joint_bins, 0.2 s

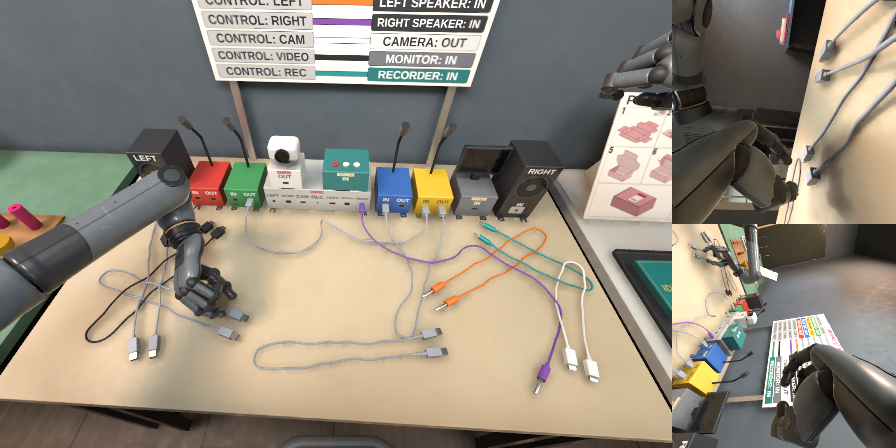R joints 36 135 -55 115 24 38 35, 529 -396 392, 72 -2 -69, 27 93 26, 9, tips 17 28 108, 25 64 109, 6 44 75, -13 40 67. L joints 33 58 -42 91 128 -113 -156, 388 213 53, -26 -69 -68, 96 -11 -26, 11, tips 17 -27 124, 25 -65 124, 6 -44 75, -13 -40 66. Torso joints 629. Base. Head 0 50. Camera 127 0 599, 64 0 -77, 0 -100 0

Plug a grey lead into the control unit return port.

128 128 128 128 128 128 128 24 128 128 128 128 128 128 128 128 128 128 128 128 124 124 127 125 124 132 124 30 128 128 128 128 128 128 128 128 128 128 128 128 128 128 128 128 128 128
